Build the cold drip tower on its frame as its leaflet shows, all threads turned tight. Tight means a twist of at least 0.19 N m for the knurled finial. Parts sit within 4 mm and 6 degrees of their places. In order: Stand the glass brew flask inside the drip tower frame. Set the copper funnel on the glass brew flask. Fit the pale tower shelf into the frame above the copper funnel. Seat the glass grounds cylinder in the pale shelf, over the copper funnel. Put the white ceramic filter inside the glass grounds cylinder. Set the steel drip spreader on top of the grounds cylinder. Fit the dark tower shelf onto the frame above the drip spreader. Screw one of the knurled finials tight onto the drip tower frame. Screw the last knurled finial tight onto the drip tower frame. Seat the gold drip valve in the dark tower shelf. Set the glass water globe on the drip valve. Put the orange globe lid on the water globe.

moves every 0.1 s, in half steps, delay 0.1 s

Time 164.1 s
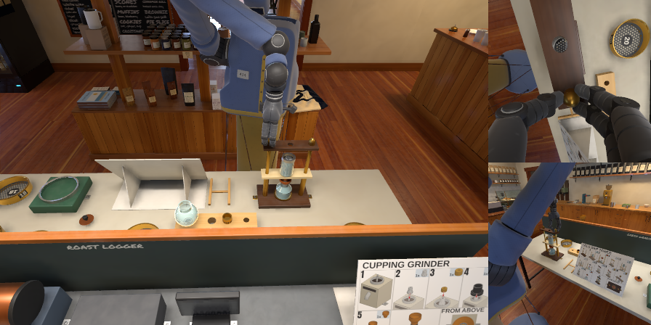C541 R525655467500600500477500403013t500481676i515517678m485516677e439523524

hold
R504500501500542500500
R504500501500586500500
R503500500500598500500
R504500501500596500500e483532476
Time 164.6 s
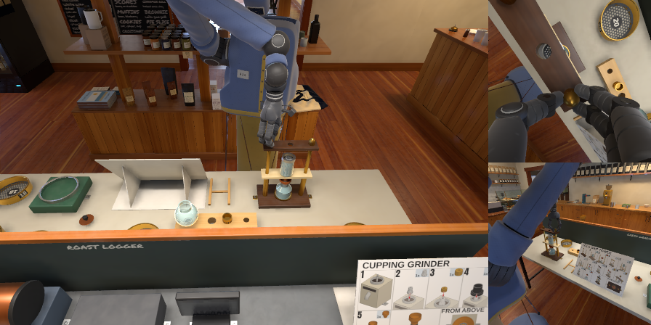C541 R526655467500600500439500421013t500481676i515516678m485516677e437526522

R504500501500596500500
R503500500500596500500
R503500500500594500500
R502500501500596500500e488532479
R502500501500596500500
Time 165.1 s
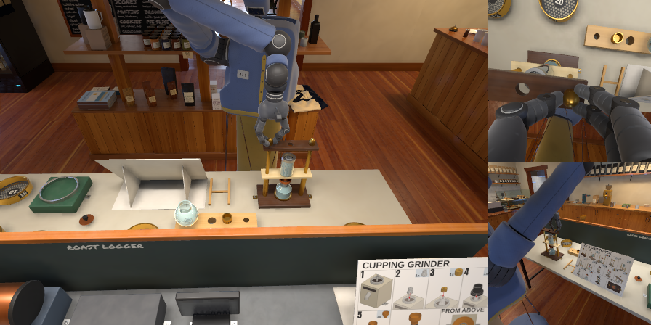C541 R526655467500600500400500501013t500480676i515516678m485515677e432535516

R502500501500596500500
R502500501501594498500e489530480
R502500501500594500500m500488495
R502500501500596500500
R502500501500596500500
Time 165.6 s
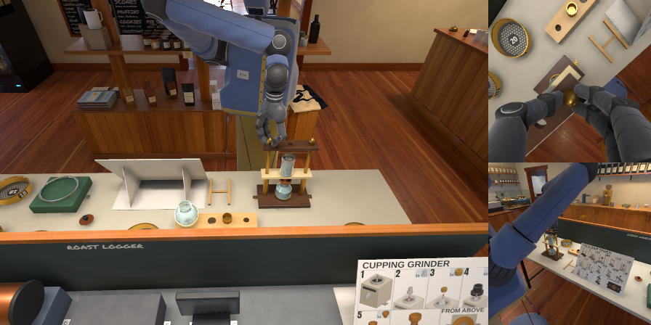C541 R526655467500600500440500580013t500480676i515516678m485515677e429542511

R500500503500594500500e491528484
R500500503500596500500
R500500503500594500500
R500500503500596500500e493528485
R500500503500594500500
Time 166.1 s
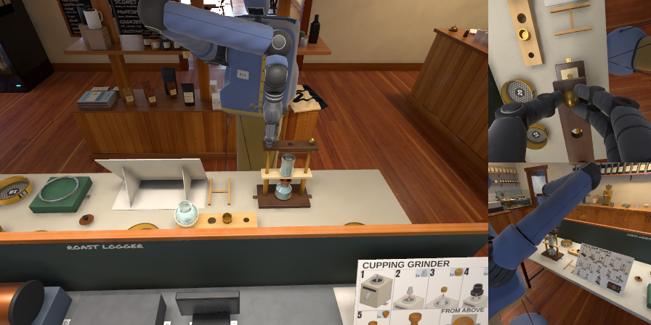C541 R525655466500600500528500596013t500480676i515516678m485515677e426550507

R502500504500590500500e503494502
R502500504502586501500e505486506
R502500504500582500500
R502498504500582500500e494518491
R502498504500584500500e504490505
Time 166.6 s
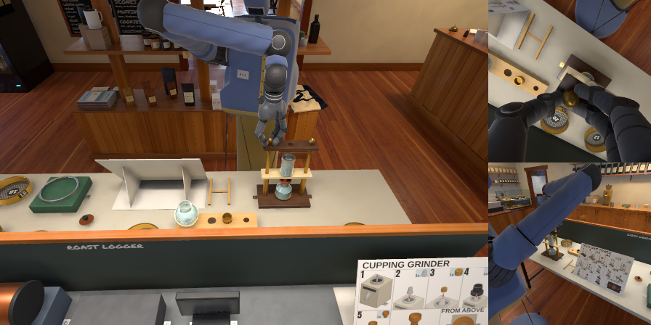C541 R525655467500600500590500543013t500480676i515516677m485515677e425552506

R502500504500584500500e505488506
R504498505500584500500
R502498504500582500500
R505500503500582500500e503500500
R505500503500586500500e507482507
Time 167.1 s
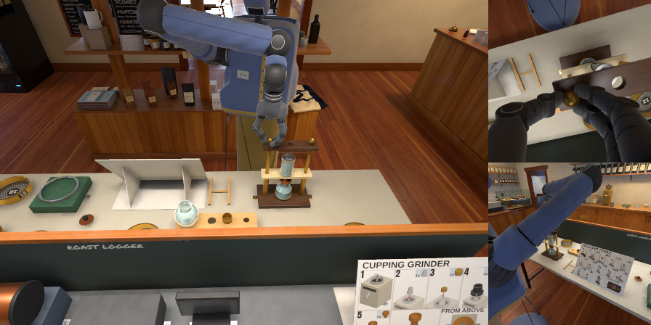C541 R525655467500600500594500465013t500480676i515516678m485515677e424553506

R505498503499592502500
R505500503500594500500e495522489
R503500502500596500500
R503498502500578500500
R503500502500538500500
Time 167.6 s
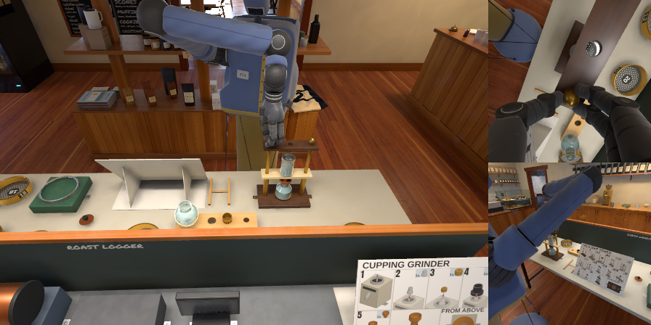C541 R525655467500600500532500405013t500480676i515516678m485515677e424554505

R503500502500510500500
hold
hold
R503500502500496500500t500510496i500491497m500493498e507488505
R503500502500494500500t500501500i500499500m500499500e508478510
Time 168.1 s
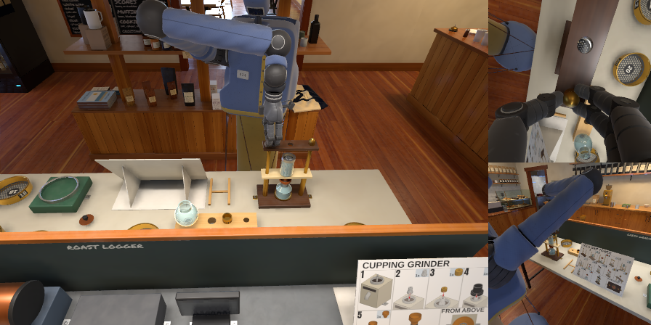C541 R525655467500600500523500403013t500480676i515516678m485515677e424555504

R503500502500494500500t500499500i500501500m500501500e508478510
R503500502500488500500t500498500i500503500m500503500e508480510
R503500502500456500500t500497500i500503500m500504500
R503498502500422500500t500494500i500507500m500508500e508480510
R503498502500408500500t500493500i500508500m500508500
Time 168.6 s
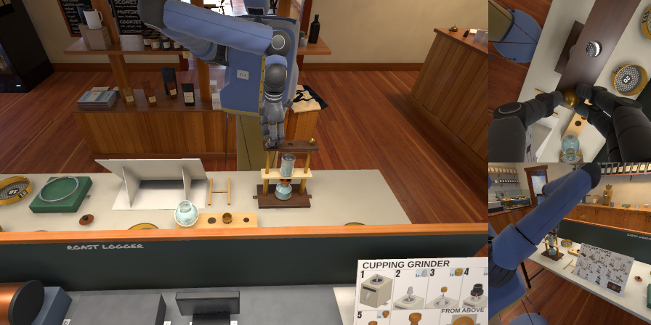C541 R525655467500600500546500411019t500477676i515520678m485519677e426549508

R503498502500404500500i500505500e510476514
R502498501500406500500t500499500m500503501
R502496501500406500500
R502498501500406500500t500503499i500498499m500499500e512474514
R504496501500404500500t500501500i500500501m500499500
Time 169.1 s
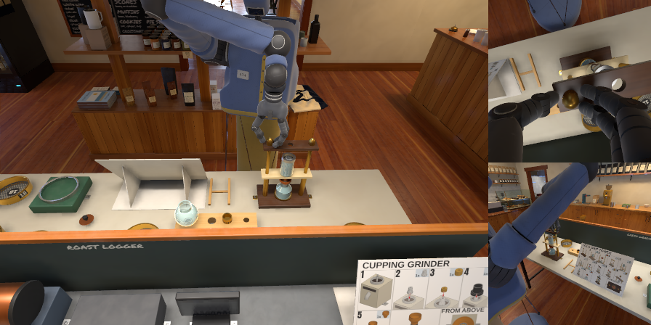C541 R525655467500600501598500482031t500472676i515526678m485526678e428542512

R503496502498408499500i500500501
R503498502498414499500i500501500e511478515
R502496501500416500500e509486509
R503496500500412500500
R503498500500408500500
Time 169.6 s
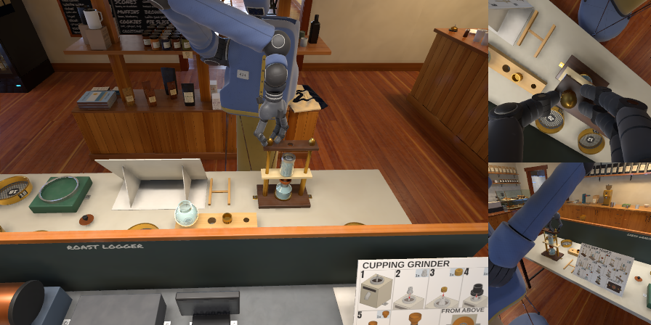C541 R525655467500600501577500564030t500473676i515525678m485525678e431535516

R503498502499404502500
R505498503498402499500e518472520
R503496502500402500500
R502496501500400500500
R502498501500402500500e520474521
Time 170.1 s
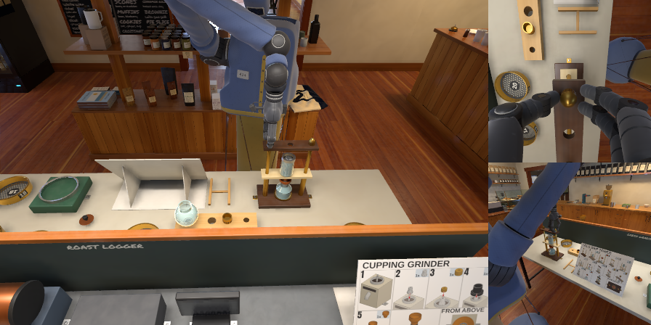C541 R525655467499600500494500600030t500473676i515526678m485525678e436527521

R502498501500402500500
R503496502498402499500
R503498502500402500500e526472523
R502498501500402500500
R503496502500400500500
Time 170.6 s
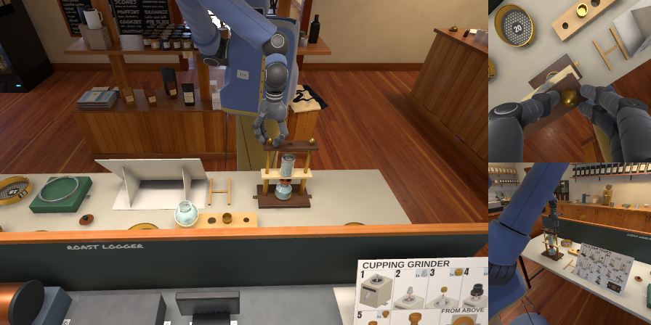C541 R525655467499600500415499553030t500473676i515526678m485525678e443519528

R503498502500400500500e532474525
R503496502500400500500
R502496501500402500500
R502498501500402500500e533478523
R503498500501402498500
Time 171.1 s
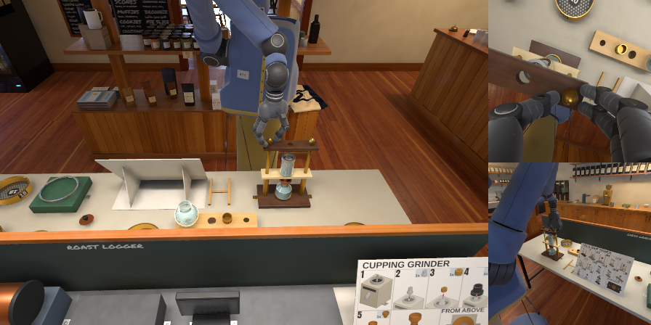C541 R525654467499600500408499460030t500473676i515526678m485525678e452512535

R504496501501402498500
R502496501500402500500e542480527
R502498501500410500500
R503498502500446500500
hold
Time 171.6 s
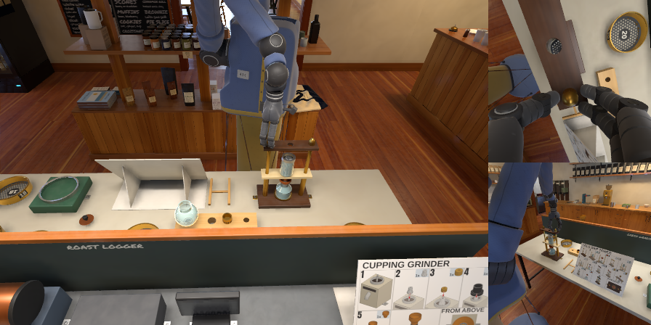C541 R526654467499600500472500404030t500473676i515526678m485525678e463506543

hold
hold
hold
R502498504500502500500t500504500i500496500m500495500
R503498502500504500500
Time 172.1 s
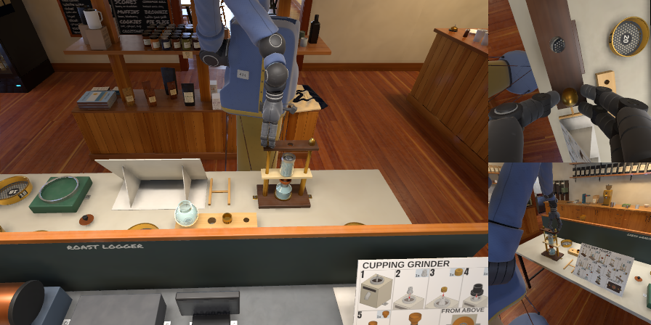C541 R525654467500600500474500403030t500473676i515526678m485525678e463505543

R503498502500504500500t500504500
R503498502500504500500t500504500i500496500m500495500
R502498501500506500500t500504500i500496500m500495500
Rt500499500i500496500m500495500
R502498501500504500500t500499500i500496500m500495500
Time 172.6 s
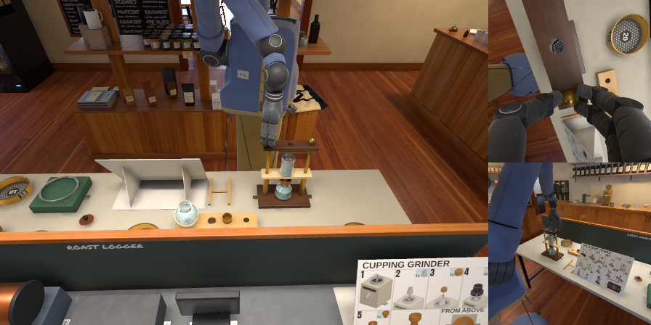C541 R525654467500600501470501405019t500478677i515520678m485518678e462506543

R503498502499506502500i500496501m500499500
R503498502i500496501m500501500
R503498502500510500500t500505498i500498499m500497498
R503498502500546500500t500512496i500494497m500490497
R503498502500584500500t500515495i500491496m500488496
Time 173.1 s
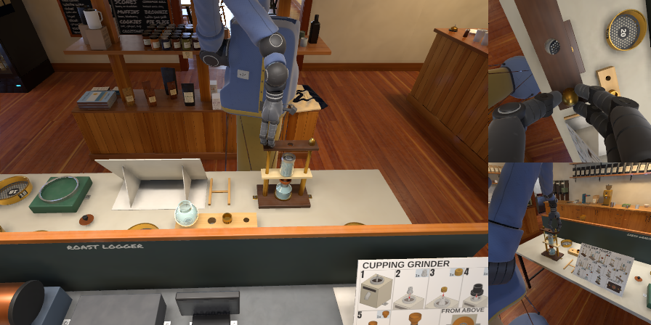C541 R525654467500600500460500408017t500477676i515517678m485516678e462506543

R502498501500600500500t500514495i500490496m500488496e460524470
R502498501498602499500t500515494i500489495m500487495
R503498502499604502500t500517493i500488495m500486495
R502498501499602502500i500487494m500486494e469528468
R502498501500602500500
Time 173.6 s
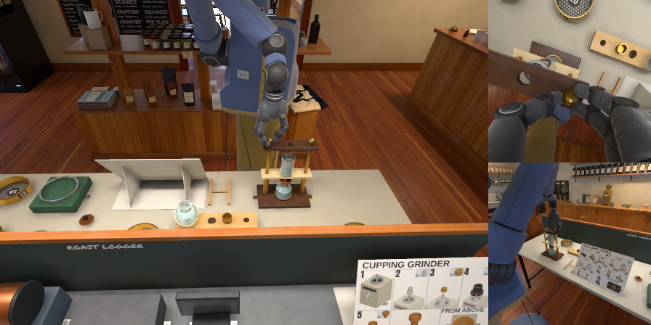C541 R526654467500600500402500480014t500479676i515516678m485515678e451512535

R500498503500602500500t500518493e469530471
R500498503500602500500
R502496504499598502500
R500498503502598501500e478528472
R500498503502598501500
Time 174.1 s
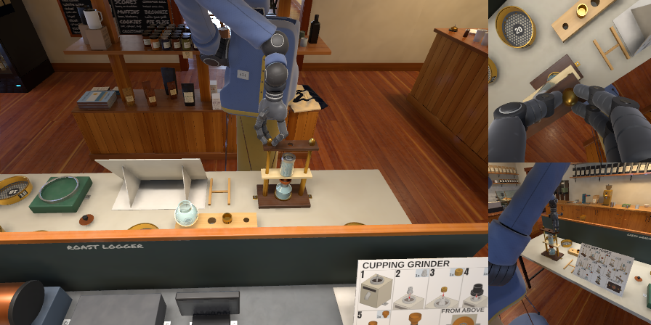C541 R526654467500600500428500569014t500479676i515515677m485514678e442520528

R502498504499596502500
R502498504499596502500
R502498504502596501500e483530476
R502498504502598501500
R502496504500598500500
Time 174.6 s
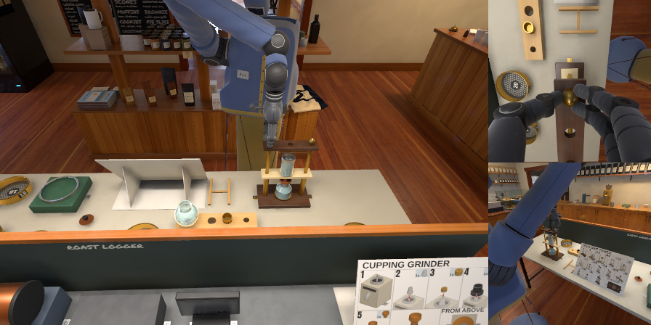C541 R525654467500600500514500599014t500479676i515515677m485514678e435528521

R502498504500596500500e483532479
R502498504502596501500
R502496504502598501500
R502496504500596500500e488530479
R504498505500596500500
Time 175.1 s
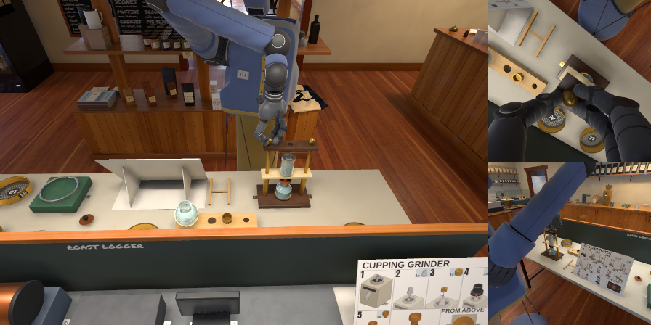C541 R525655467500600500588500547014t500479676i515516677m485515678e430537515

R504496505500598500500e494528481
R505496503502598501500
R505496503502598501500
R505496503500596500500e491528484
R505496503500596500500
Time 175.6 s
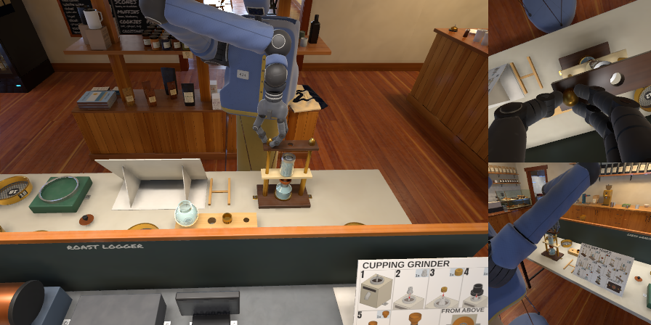C541 R525655467500600500590500457014t500479676i515516677m485515678e427545510

R503498502500596500500e493526485
R503496502500588500500
R503496502500556500500
R504496501500520500500
Rt500515494i500489496m500487495
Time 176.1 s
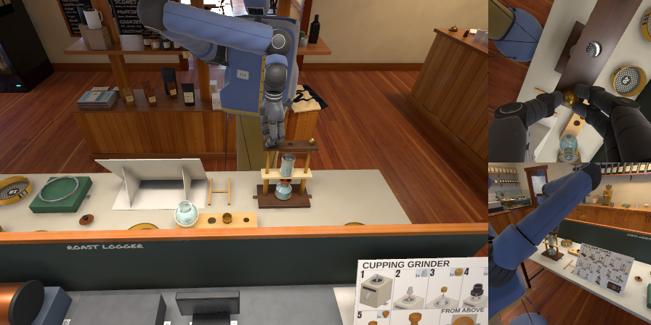C541 R525655467500600500540500408014t500479676i515516677m485515678e425550507

Rt500512495i500491496m500489496
Rt500511496i500492497m500491497
R503496502500498500500t500504499i500497499m500496499e504490505
R503496502500496500500t500499500i500501500m500501500e506482509
R503498502500496500500t500498500i500502500m500502500e508480510
R503498502500492500500t500497500i500503500m500503500e506480512
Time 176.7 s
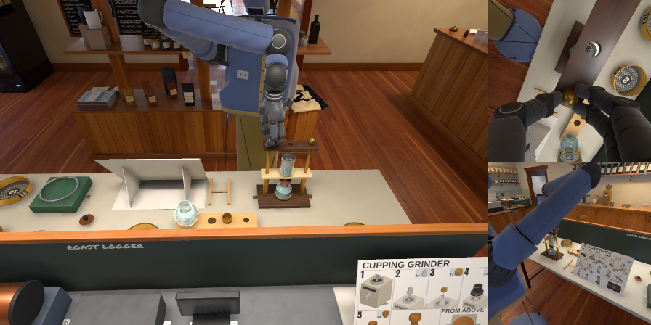C541 R525654467500600500541500409016t500478677i515517678m485515678e426548508

R503498502500460500500t500497500i500504500m500504500e506480512
R503498502500424500500t500495500i500507500m500509500
R503496502500410500500t500497500m500509500
R502498501500408500500t500499500m500506500e510476514
R502498501500406500500m500502500
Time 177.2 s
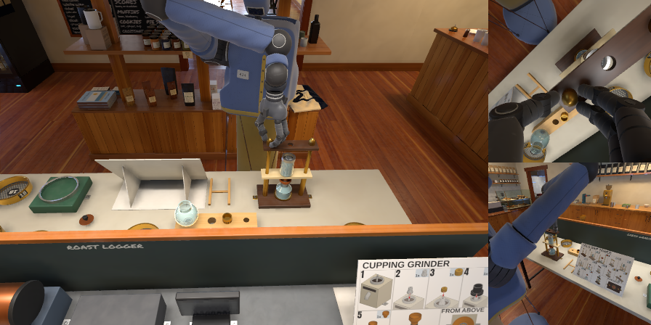C541 R525654467500600500579500439029t500472677i515523678m485524678e428542511

R502498501500402500500e513472516
R503498502500406500500
R503496502498412499500
R502498501500416500500e504494505
R500498500500412500500
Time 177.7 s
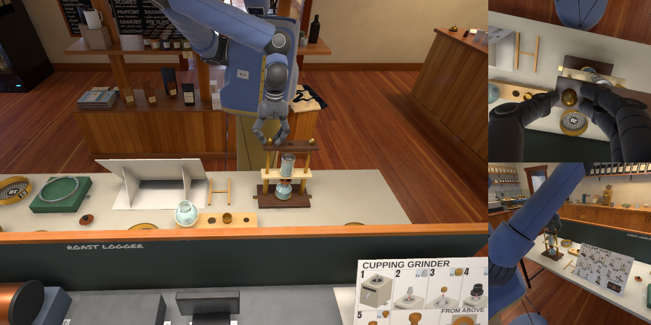C541 R526654467500600500597500524030t500473677i515525678m485526678e432534516

R503498500500406500500
R505498503500402500500e521470519
R505498503500402500500
R503496502498402499500
R502498501498402499500e520472521
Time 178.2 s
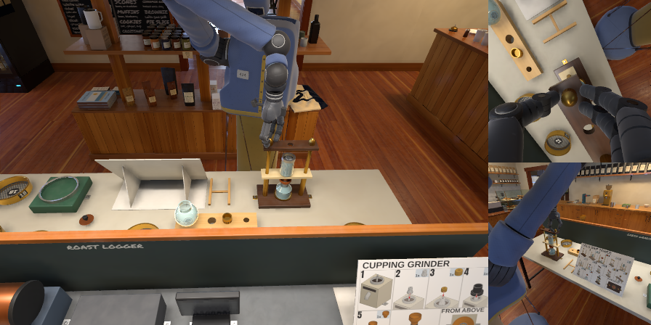C541 R525654467500600501541500591030t500473677i515525678m485526678e436528521

R499498502500404500500
R502496501500402500500
R503498502500402500500e528474522
R503498502500404500500
R503498502498402499500
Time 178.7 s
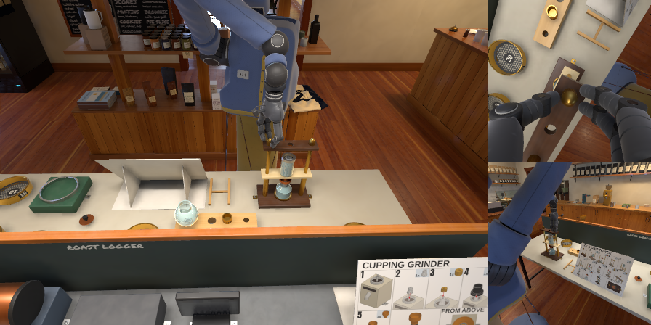C541 R525654467500600501450499586030t500473677i515525678m485526678e442519527

R503498502498402499500e530476523
R502498501500402500500
R502498501500402500500
R502498501500402500500e534478524
R503498502500400500500
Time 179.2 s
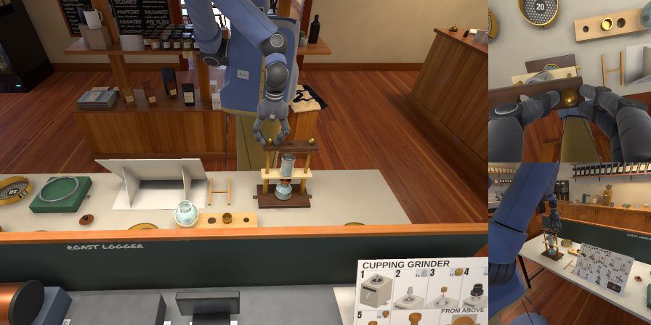C541 R525654467500600500400500509030t500473677i515525678m485526678e451512535

R503496502500398500500
R502498501500396500500e540480526
R502498501500398500500
R503498502500396500500
R503498502501410498500
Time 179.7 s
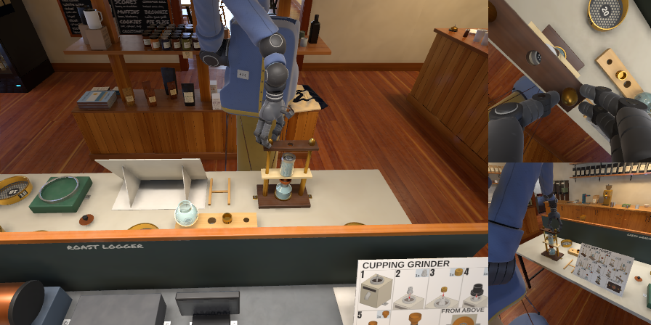C541 R525654467499600500437500422030t500473677i515525678m485526678e463506543

R502498501501450498500e522494510
hold
hold
hold
R503498502499502502500t500505500i500496500m500495500e490506490
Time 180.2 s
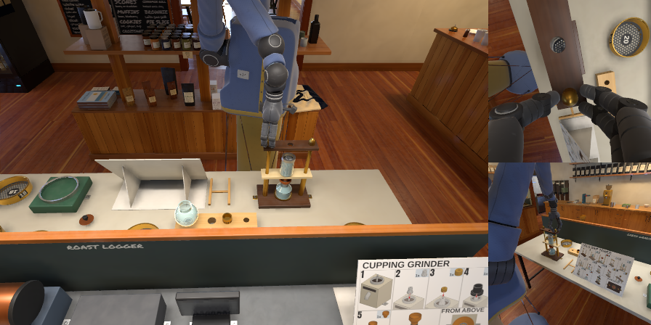C541 R525654467500600500475500403030t500473677i515525678m485526678e468504546

R503498502499504502500e481510485
R503498502500504500500t500505500m500495500e478510482
R503498502500504500500t500505500i500496500m500495500e480510483
R503498502500506500500t500500499i500496501m500495500
R502498501500506500500t500499500m500495500
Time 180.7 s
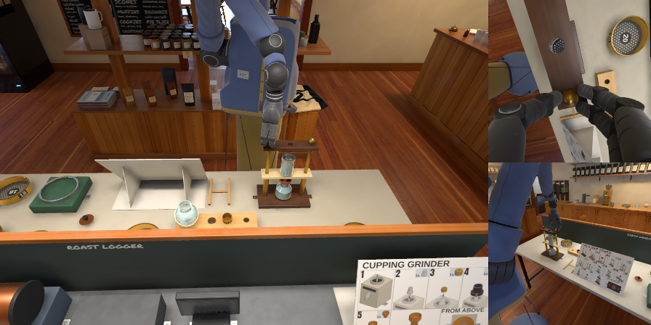C541 R526654467500600500472500404021t500477677i515521678m485521678e463505544

R502498501500504500500i500495500m500495500
R503498502500504500500i500494500m500494500
R503498502500504500500t500501500i500499500m500499500
R503498502500512500500t500508497i500494497m500494497
R503498502499546502500t500515494i500489495m500489495
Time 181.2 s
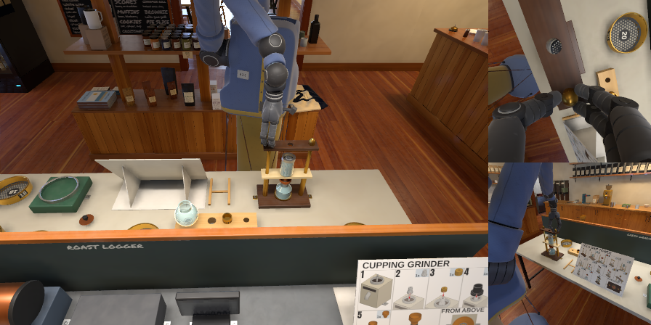C541 R525654467500600500467500405018t500476677i515517679m485516679e462506543

R503498502499582502500t500520492i500485493m500484493
R503498502500598500500i500486494
R502496501500602500500i500486494e461524468
R502496501500602500500
R503496502500602500500
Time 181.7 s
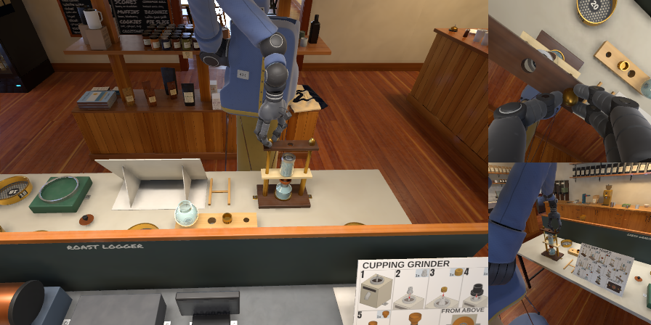C541 R525654467500600500413500451014t500479676i515515678m485515678e454510537

R502496501500602500500e469528471
R503496502500602500500
R503496502499600502500
R503496502500600500500
R503496502500600500500e475530473
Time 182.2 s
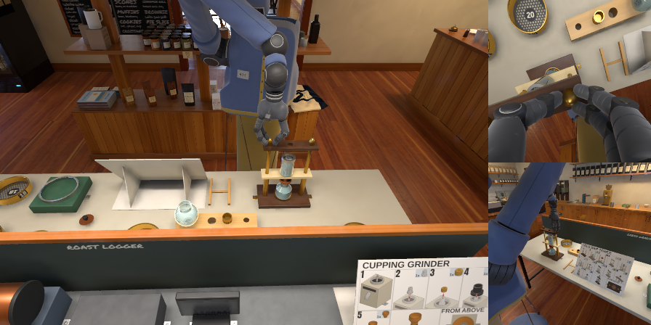C541 R526655467500600500411500546013t500479676i515515677m485515678e444518529

R502496504502598501500
R502496504502596501500
R503496502500596500500e481530475
R502496504499596502500
R502496504499596502500
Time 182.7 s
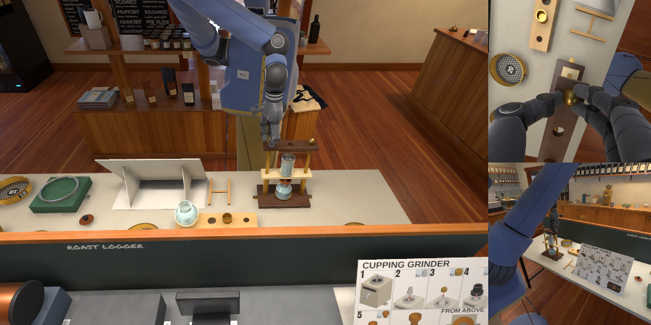C541 R525655467500600500486500599013t500479676i515515677m485515678e436526522

R503496502500596500500e483534476
R503496502500596500500
R503496502502594501500e489528480
R503496502502588501500e497512490
R505496503500586500500
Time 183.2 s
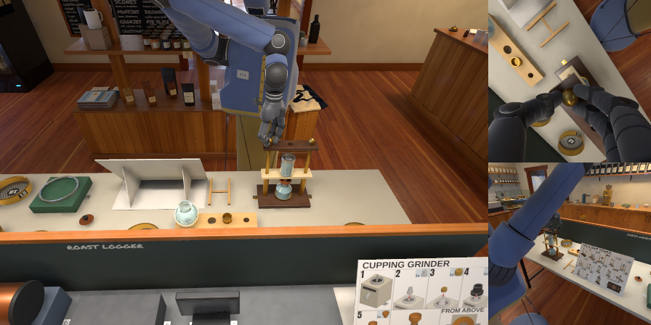C541 R525655467500600500570500571013t500479676i515515677m485514678e432534516

R505496503500592500500e489524485
R503496502500594500500
R503496502500596500500
R503496502500598500500e489530480
R503496502500598500500
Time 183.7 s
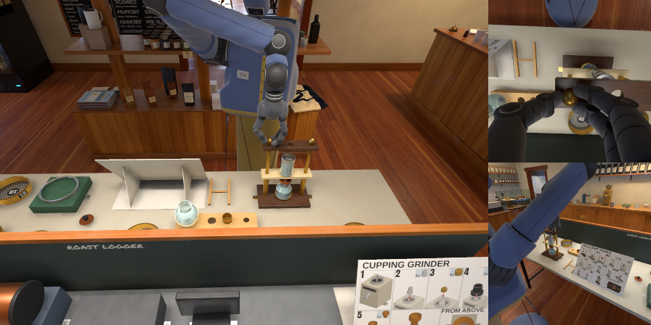C541 R525655467500600500600500491013t500479676i515515677m485514678e429540512

R505496503500596500500e493528483
R503496502500596500500
R503496502500594500500
R503496502500564500500e495518489
R504496501500524500500
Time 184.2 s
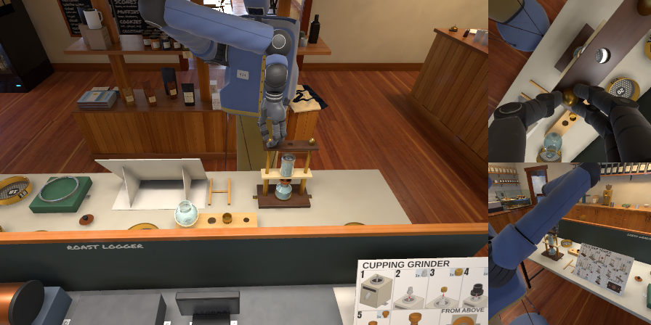C541 R525655467500600500552500415013t500479676i515515677m485514678e426548508

hold
hold
R503496502500498500500t500511496i500492497m500492497e502492504
R503496502500496500500t500502500i500499500m500499500e508482510
R503496502500494500500t500499500i500501500m500501500e506480512
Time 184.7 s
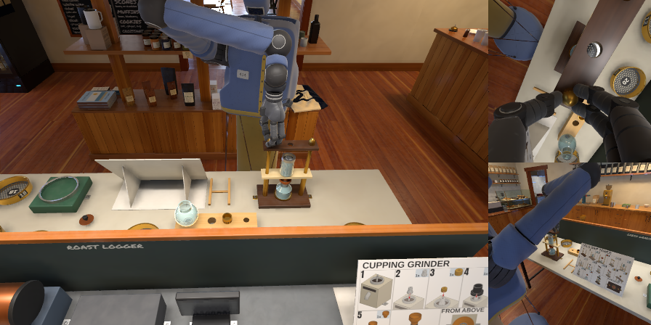C541 R525655467500600500543500410014t500479676i515515677m485514678e426547508

R503496502500488500500t500497500i500502500m500502500e506482512
R503498502500456500500t500497499i500503499m500503499
R503498502500422500500t500495500i500508500m500508500e508478513
R503498502500410500500t500495500m500510500
R503498502500406500500t500498500e513472516
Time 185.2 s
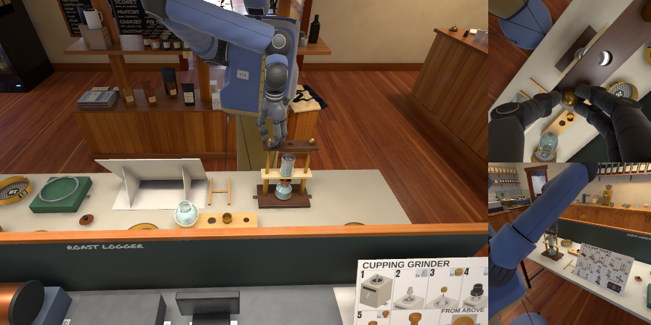C541 R525655467500600500571500430022t500474676i515519677m485519678e429541512

R502498501500410500500i500503500m500504500
R502496501500414500500t500501500
R502498501500416500500t500501500m500499500e504494505
R502498501500410500500
R502498501500404500500
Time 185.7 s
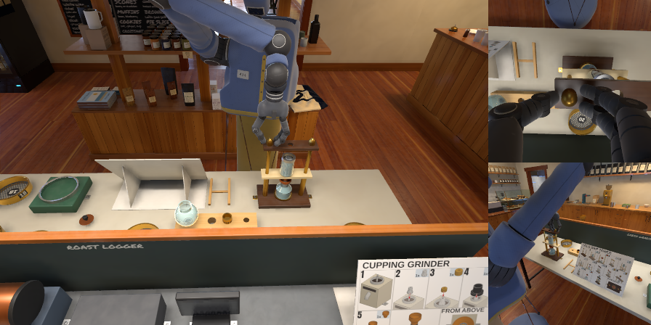C541 R525655467500600500600500508031t500472676i515525678m485526678e432535516

R503498502500402500500e516472519
R505498503500402500500
R504496501498402499500e520472521
R502498501498402499500
R502498501500402500500
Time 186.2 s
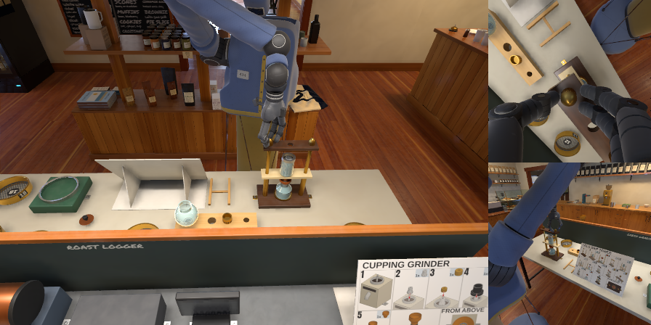C541 R526655467500600500552500585030t500473676i515525678m485525678e437527521

R503498502500402500500e527472521
R503498502500402500500
R503498502500402500500
R503498502500402500500e528474522
R502496501500402500500
